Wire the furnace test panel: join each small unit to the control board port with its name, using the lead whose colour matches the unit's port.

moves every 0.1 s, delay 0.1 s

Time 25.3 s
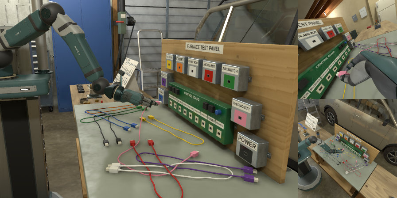C514 R509573512585537539540505408005t516533624i516560625m506545563e401485531

R534515452503507496500
R534514463502505497500
R532513474
R529512486501501499500
R526512494
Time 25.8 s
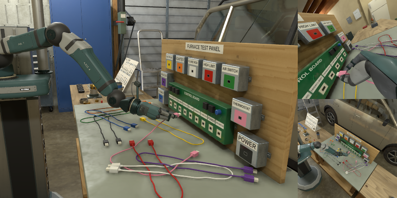C514 R526581496589532534534506406005t516533624i516560625m506545563e408505525

R522512499500499500500
R518511500
R511507500
R506504500
R503501500
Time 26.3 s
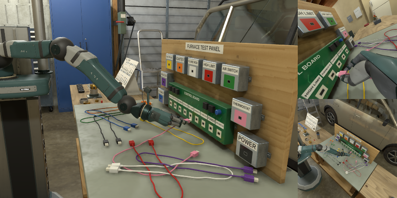C514 R535585496588532535535507407005t516533624i516560625m506545563e410517525

R502501500
hold
R501500500
hold
hold
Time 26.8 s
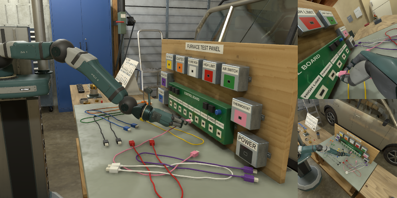C514 R535586496588532535535507407005t516533624i516560625m506545563e410518525

hold
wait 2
R499499500500500500500
hold
hold
R500500501
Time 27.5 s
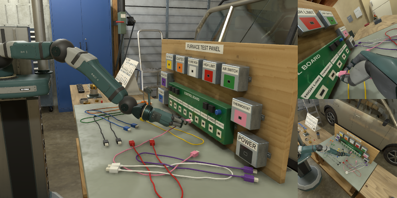C514 R535586496588532535535507407005t516533624i516560625m506545563e410518525

hold
hold
R503500501499500499500
R506501502499499498500
R508502503499499497500
R508502503
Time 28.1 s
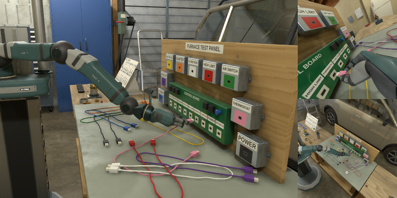C514 R538586497588530536536505407005t516533624i516560625m506545563e410522526

R506500502
R504500501500500499500
R504499501
R504500501
R503500501500500500500
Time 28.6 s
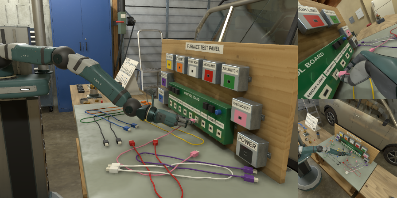C514 R540586498589529536537504407005t516533624i516560625m506545563e411526526

R503500501
hold
hold
R502499500
hold
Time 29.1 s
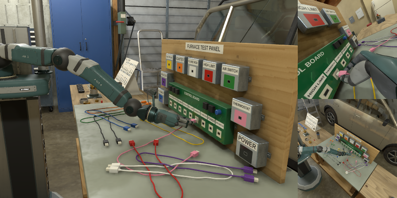C514 R541586498589529536537504407005t516533624i516560625m506545563e411527526

hold
R503499500
hold
R504498501
R504497501
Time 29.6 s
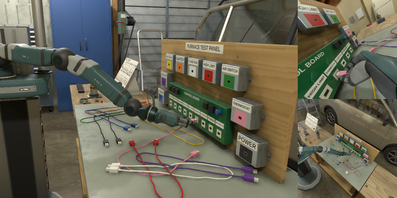C514 R541586498589529537537504407005t515533624i516560625m506545563e411527527

R504497501499500500500
R504498501
R504498502500500500500
R505499503
R504499503
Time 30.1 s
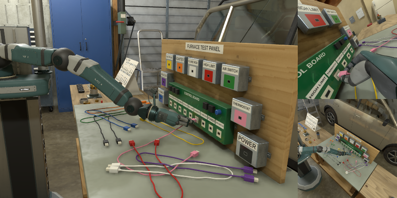C514 R541585498588529537537504407004t514533624i516560625m506545563e411527527

R503499504
R503499504
R502499504
R502499505500499500500
R503500506
